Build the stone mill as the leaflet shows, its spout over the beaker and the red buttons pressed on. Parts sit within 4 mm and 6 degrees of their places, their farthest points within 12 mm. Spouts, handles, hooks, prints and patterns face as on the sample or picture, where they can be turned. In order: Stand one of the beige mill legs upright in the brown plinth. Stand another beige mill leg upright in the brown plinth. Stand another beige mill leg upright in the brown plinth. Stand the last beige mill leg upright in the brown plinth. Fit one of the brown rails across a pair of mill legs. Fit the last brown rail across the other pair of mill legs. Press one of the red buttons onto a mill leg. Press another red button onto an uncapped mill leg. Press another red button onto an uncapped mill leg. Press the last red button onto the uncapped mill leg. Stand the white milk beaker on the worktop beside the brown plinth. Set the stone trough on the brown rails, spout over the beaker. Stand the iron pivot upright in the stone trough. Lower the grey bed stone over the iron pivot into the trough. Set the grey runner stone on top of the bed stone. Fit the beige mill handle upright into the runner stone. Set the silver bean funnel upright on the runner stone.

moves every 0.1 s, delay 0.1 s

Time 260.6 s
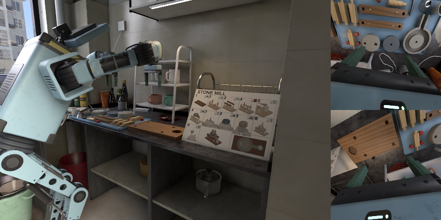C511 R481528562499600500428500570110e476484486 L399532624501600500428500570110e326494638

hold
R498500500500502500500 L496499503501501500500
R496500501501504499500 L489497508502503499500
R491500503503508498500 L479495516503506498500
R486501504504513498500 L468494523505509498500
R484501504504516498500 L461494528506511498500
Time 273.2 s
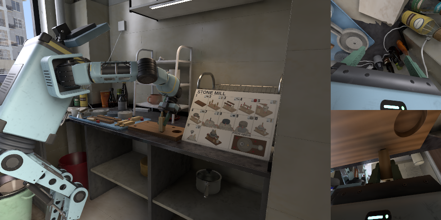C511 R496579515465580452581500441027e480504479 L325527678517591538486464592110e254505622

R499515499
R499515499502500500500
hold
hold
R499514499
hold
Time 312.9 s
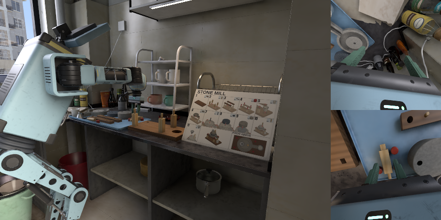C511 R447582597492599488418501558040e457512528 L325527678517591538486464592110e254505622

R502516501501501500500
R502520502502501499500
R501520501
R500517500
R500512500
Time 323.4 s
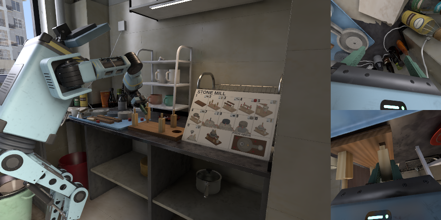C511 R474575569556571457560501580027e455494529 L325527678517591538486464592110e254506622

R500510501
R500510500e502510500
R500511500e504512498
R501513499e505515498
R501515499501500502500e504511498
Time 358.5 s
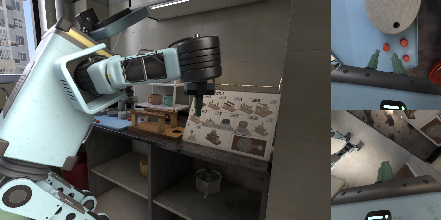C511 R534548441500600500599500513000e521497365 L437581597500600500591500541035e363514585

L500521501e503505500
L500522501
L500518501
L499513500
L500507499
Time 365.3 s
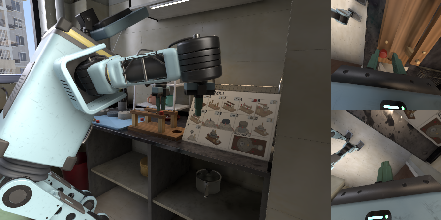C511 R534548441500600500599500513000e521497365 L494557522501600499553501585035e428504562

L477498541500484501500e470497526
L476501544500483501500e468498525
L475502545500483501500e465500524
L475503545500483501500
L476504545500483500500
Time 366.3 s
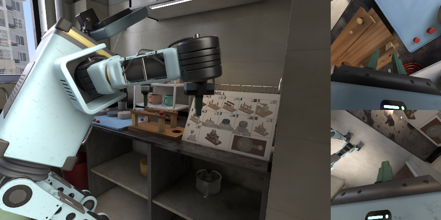C511 R534548441500600500599500513000e521497365 L467560571500600499490501600035e391506583

L476508545500483500500
L476510545500483500500
L476514544500483501500
L477515542501483501500
L479519540501483500500
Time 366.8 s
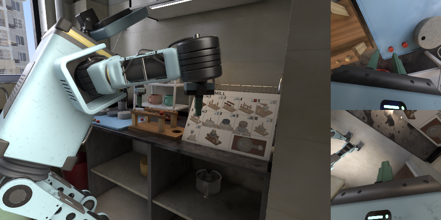C511 R534548441500600500599500513000e521497365 L453566596500600499458501591035e378509586

L480523536500483500500e488506501
L485524528500486500500
L490522519501489500500
L494516510501493500500
L498508504500497500500
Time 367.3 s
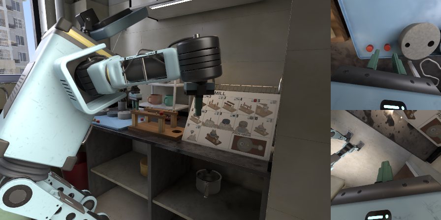C511 R534548441500600500599500513000e521497365 L446578609500600499438500578035e374513586

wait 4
L500500500
hold
hold
L500505500
L500511501501500500500
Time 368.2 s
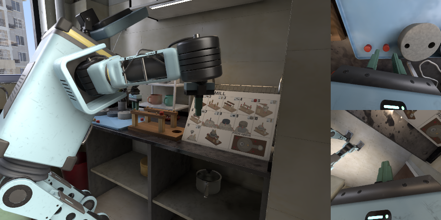C511 R534548441500600500599500513000e521497365 L446579610500600499437501578035e374514586

L500518501
L500523500
L500522500
L500519500
L500513500
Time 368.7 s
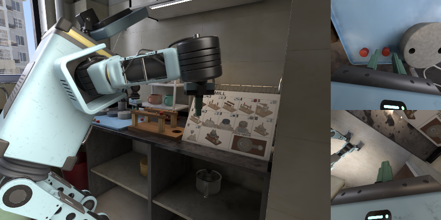C511 R534548441500600500599500513000e521497365 L446589610500600500437500578035e375519585

L500507500
hold
hold
L500500500500500500465
hold
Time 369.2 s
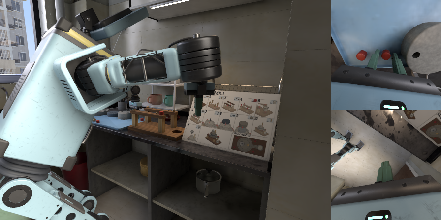C511 R534548441500600500599500513000e521497365 L446592610500600500437500578035e376519585

hold
hold
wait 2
L500496500
L500489500
L502478498500502500500e497488501
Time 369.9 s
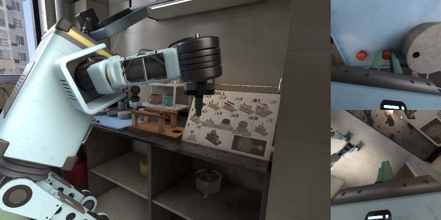C511 R534548441500600500599500513000e521497365 L446591610500600500437500578022e375519585

L505468495500504500500e501484502
L511462488500507500500e504484501
L518461481500509500500e510485500
L526464474500510500500
L531471469500511501500
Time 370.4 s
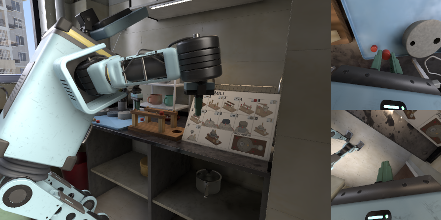C511 R534548441500600500599500513000e521497365 L452572603500600500447500585022e379510585

L534477466500511501500
L535482465500511500500
L536486464499511500500e533492491
L537487463499511500500e535491489
L537489463500511499500e537492487
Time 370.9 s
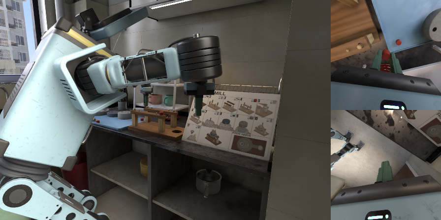C511 R534548441500600500599500513000e521497365 L472561584500600500466500594022e398506581

L537492462500512500500
L538492462500512499500
L537495462500511499500
L538495462500511499500
L538495462500511500500e538495471
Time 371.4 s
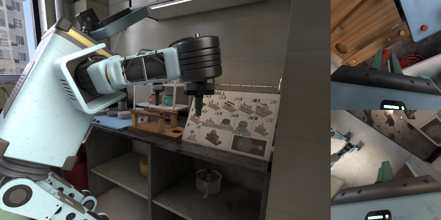C511 R534548441500600500599500513000e521497365 L493557563500600500487500599022e419505570

L538496462500511500500
L537497464501511499500
L532499468500510499500
L525499474500508500500
L516499484
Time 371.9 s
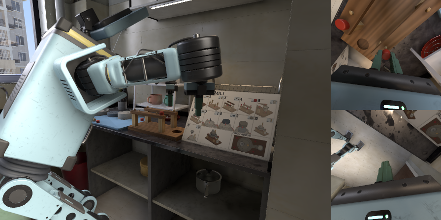C511 R534548441500600500599500513000e521497365 L512555544500600500508500600022e437504551

L508500492500502500500
L503500498
hold
hold
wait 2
L499503500500500499500
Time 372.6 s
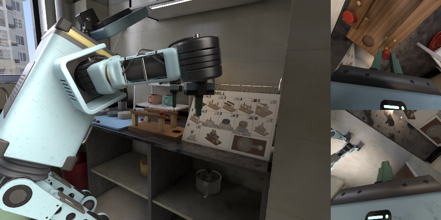C511 R534548441500600500599500513000e521497365 L515555541500600500511500599022e439504548

L499507500
L499510501
L500512501
L500512500
L500511500
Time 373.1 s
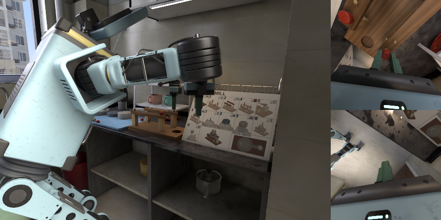C511 R534548441500600500599500513000e521497365 L515560541501600500511500599022e439507549

L500510500e498501501
L500510500
L500509500
L500511500
L500512500500500500500
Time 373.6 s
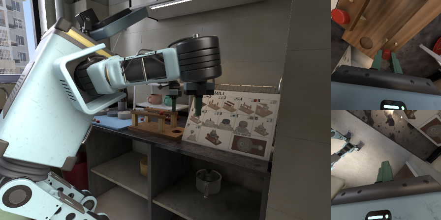C511 R534548441500600500599500513000e521497365 L515562541501600500511500599022e439507549

hold
hold
L500507500
L500502500500500501518
hold
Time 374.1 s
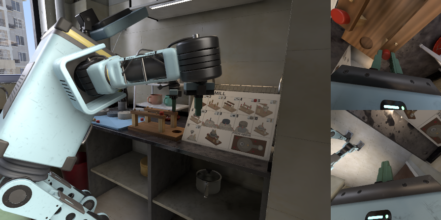C511 R534548441500600500599500513000e521497365 L515562541501600500511500599022e438507550

hold
L499500500
L499498500
L500496501
L500492501500499500500
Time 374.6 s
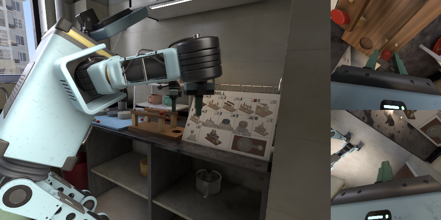C511 R534548441500600500599500513000e521497365 L515562541501600500511500599040e438507550

L496488504500498500500
L490486510500495500495
L482489520500491500500
L474493529500487500500
L468499535499484500500e467497534
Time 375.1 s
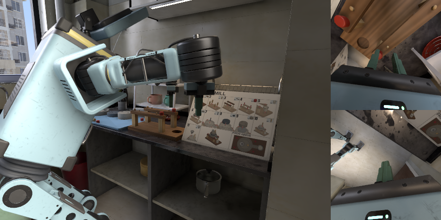C511 R534548441500600500599500513000e521497365 L507556549501600501497499600035e431505559

L465502537499483500500
L465504537500483501500
L466505537500483501500
L465507537499483501500
L465508537499483501500e464502520
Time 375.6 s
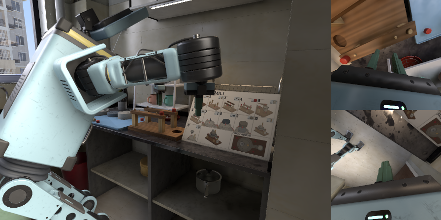C511 R534548441500600500599500513000e521497365 L488559570501600500465500594035e411506575

L465509537500483500500e464501518
L467510536500483500500e465504515
L467513536500483501500e468506512
L468517535500483501500e471507509
L470522532500483500500e475509508
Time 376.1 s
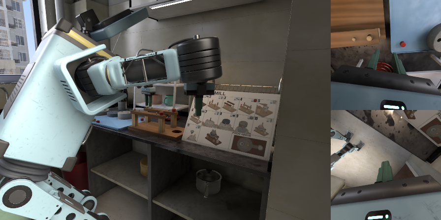C511 R534548441500600500599500512000e521497365 L469565590500600500436500577035e393508583

L474526528500483500500e479510506
L479527521500485501500
L487522515500489500500
L493517507500494500500
L498508503500497500500
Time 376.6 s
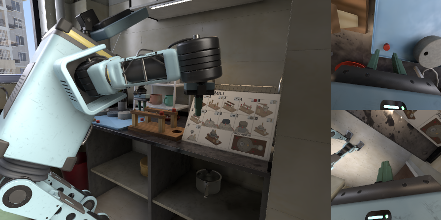C511 R534548441500600500599500513000e521497365 L459578600500600499419500559035e385514585

L500503501
L500501500
hold
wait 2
L500505500
L500510500
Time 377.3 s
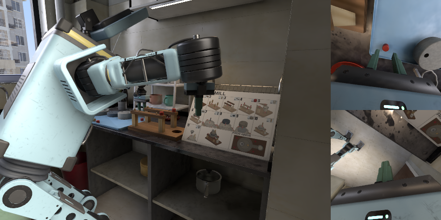C511 R534548441500600500599500513000e521497365 L459579600500600499419500558035e385514584

L501518499501501500500
L501522499
L500522500
L500519500
L501513500
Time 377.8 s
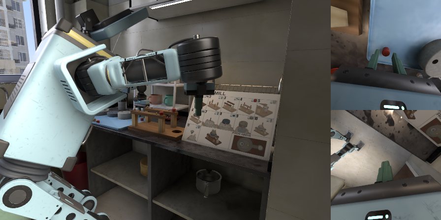C511 R534548441500600500599500513000e521497365 L459589600500600500419500559035e386519584

L500507500
hold
hold
L500500500500500500465
hold
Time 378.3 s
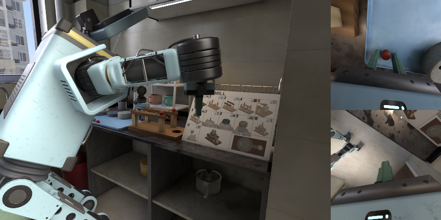C511 R534548441500600500599500513000e521497365 L459592600500600500419500559034e386520584

hold
hold
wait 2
L500496500
L500490500
L500479499500501500500e497487501
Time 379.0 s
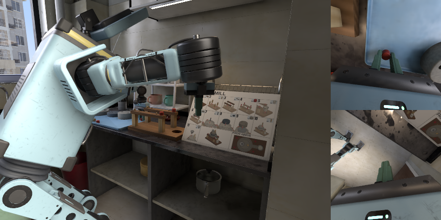C511 R534548441500600500599500513000e521497365 L459591600500600500419500559023e386519584

L500470497500503500500
L500462491500506500500
L498460483500509501500
L497460475500511500500
L497465467500511500500
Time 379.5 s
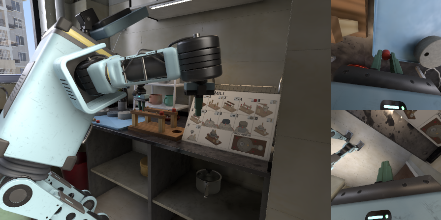C511 R534548441500600500599500513000e521497365 L459572595500600501426499568023e382510585

L497472461500511500500e495486501
L496478457499511500500e499486500
L495482453499511501500
L496485452500512500500
L496491451500512500500
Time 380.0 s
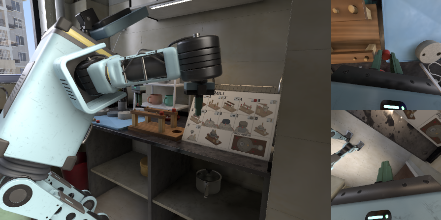C511 R534548441500600500599500512000e521497365 L457558571501600501443499582023e382505585

L496493452499511500500
L497495458499509501500
L498497467500508500500
L498498480500505500500
L499499490499502500500
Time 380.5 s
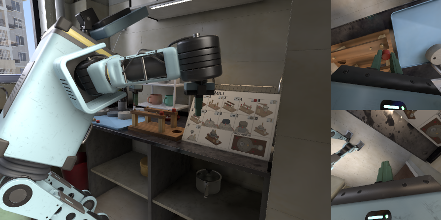C511 R534548441500600500599500513000e521497365 L455555549501600501459499591023e387504584

hold
hold
hold
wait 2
L500504500
L499507499
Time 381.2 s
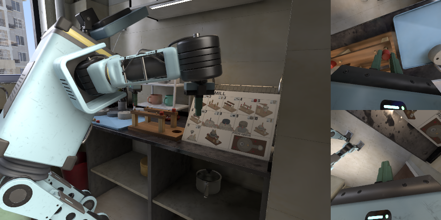C511 R534548441500600500599500513000e521497365 L455555548501600500459500591023e387504584

L499510499e498501501
L499511500
L499511500
L500511500
L500513500
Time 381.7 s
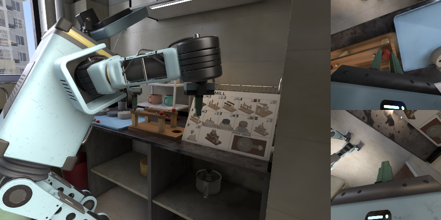C511 R534548441500600500599500513000e521497365 L455561547501600500459500591023e387506584

L500511500
L500511500
L500513501500500500500
hold
hold
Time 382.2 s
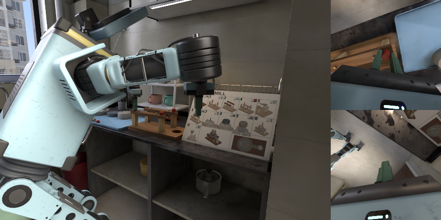C511 R534548441500600500599500513000e521497365 L455563547502600501459500591023e387507584

L499507500
L500503500500500501517
hold
L500501500
hold
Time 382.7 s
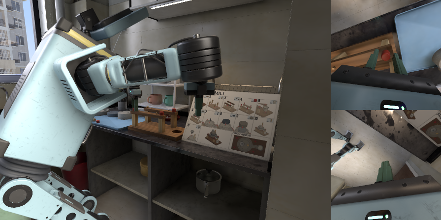C511 R534548441500600500599500513000e521497365 L455563547501600501459500591040e388507584

hold
L500497500
L499493501
L495488503500499500500
L489485506500498500495
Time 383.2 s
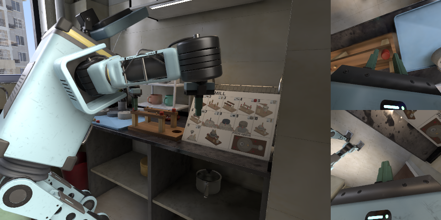C511 R534548441500600500599500513000e521497365 L454560548501600501459500591040e386506584

L478487511500496500500
L467493516500494501500
L460499520500492501500e454497503
L457502521499491500500
L456504521499491500500
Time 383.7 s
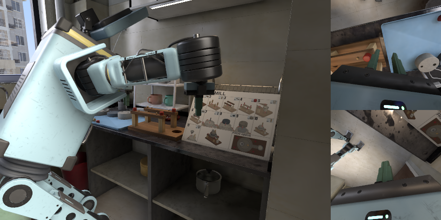C511 R534548441500600500599500513000e521497365 L436557557501600500448500585035e365504586

L455505522500492501500
L456506522500492501500
L457507521500491501500
L457509521500491501500
L456510522500492500500
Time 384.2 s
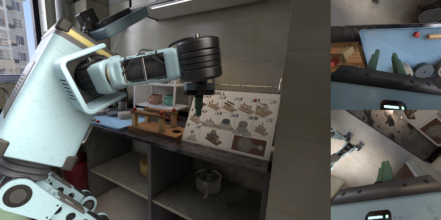C511 R534548441500600500599500513000e521497365 L411561569500600500434500575035e335508579

L457513521500492500500
L459516520500491501500
L462521519500491501500
L466525518500492501500e474502480
L474526513500493500500e482503485
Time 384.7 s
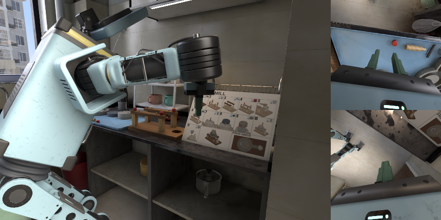C511 R534548441500600500599500513000e521497365 L389571579499600500423500564035e314509565

L483524508500494500500e490502492
L491516505500496500500e496501496
L496508502
L499503501
L500501500
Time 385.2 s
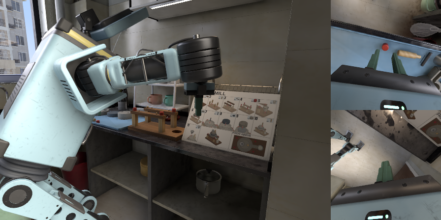C511 R534548441500600500599500513000e521497365 L384579582500600499419500559035e311509562

hold
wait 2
L500505499
L501511499500499500500
L501517498501499500500
L501522498
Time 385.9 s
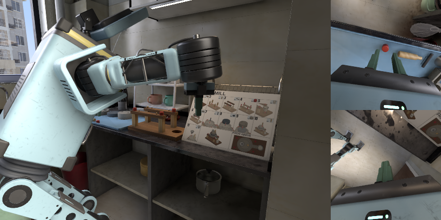C511 R534548441500600500599500513000e521497365 L384582582500600500419500559035e312510563

L501522499
L500519500
L500513500
L500506500
L500502500
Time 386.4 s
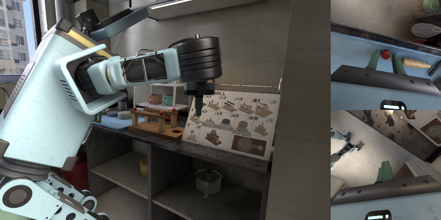C511 R534548441500600500599500513000e521497365 L384592581499600500419499559035e315510565

hold
hold
L500500500500500500465
hold
hold
